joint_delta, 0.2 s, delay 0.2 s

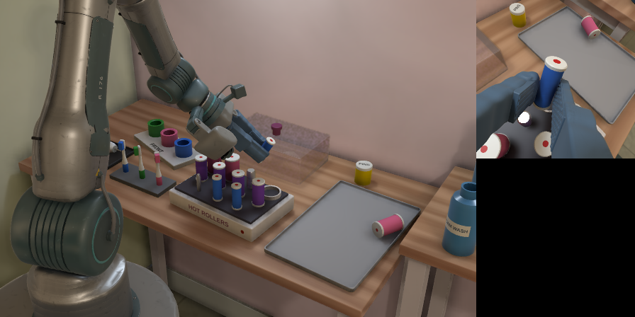R joints -21 21 127 -74 45 -39, 525 6 153, 43 -57 -70, -84 -54 -8, 20. Torso joints 112. Base. Camera -367 -624 780, 68 53 -51, 60 -80 -2

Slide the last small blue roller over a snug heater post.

R344552543432666655480 B500500500
